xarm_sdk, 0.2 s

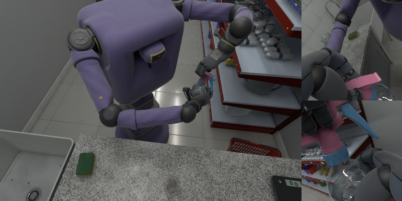R 413 103 181, -72 50 -47, 56 83 2, 58, tips 18 5 106, 26 79 107, 7 79 107. L 415 101 295, 0 2 -100, 5 100 2, 12, tips 17 -26 105, 26 -53 106, 7 -53 106. Camera 671 -374 774, -48 35 -80, 61 79 -1
right.set_servo_cartesian([413.2, 103.0, 180.8, 177.3, -61.6, 148.2])
right.set_gripper_position(601)
right.move_thumb(17.5, 4.6, 105.7)
right.move_index(26.3, 78.6, 106.6)
right.move_middle(7.2, 78.6, 106.6)
left.set_servo_cartesian([414.7, 101.0, 295.2, 178.9, -0.2, 177.3])
left.set_gripper_position(119)
left.move_thumb(17.2, -25.7, 104.9)
left.move_index(26.3, -52.8, 106.1)
left.move_middle(7.2, -52.9, 106.1)

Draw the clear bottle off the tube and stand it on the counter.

right.set_servo_cartesian([413.3, 103.3, 182.6, 177.0, -61.8, 143.5])
right.set_gripper_position(446)
right.move_thumb(20.1, 43.8, 97.6)
right.move_index(26.3, 48.9, 99.7)
right.move_middle(7.2, 62.0, 104.7)
left.set_servo_cartesian([413.7, 101.2, 296.1, 179.0, 0.3, 196.3])
left.set_gripper_position(0)
left.move_thumb(21.2, -58.2, 88.9)
left.move_index(26.3, -29.1, 92.1)
left.move_middle(7.2, -39.8, 100.2)
